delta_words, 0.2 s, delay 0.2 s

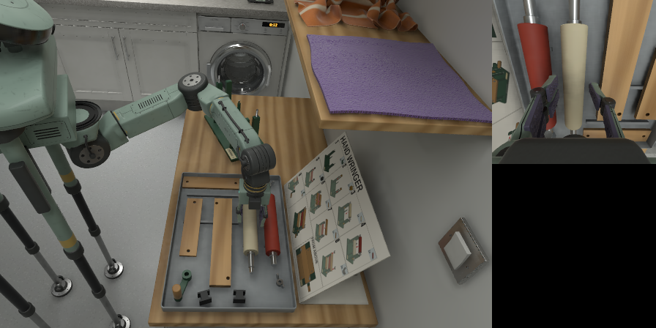R 71 819 585, 0 100 0, -100 0 -2, 53. Base. Camera 890, 5 71 70, 100 -7 0

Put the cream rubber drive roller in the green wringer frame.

R down 33 away 1 B500500500
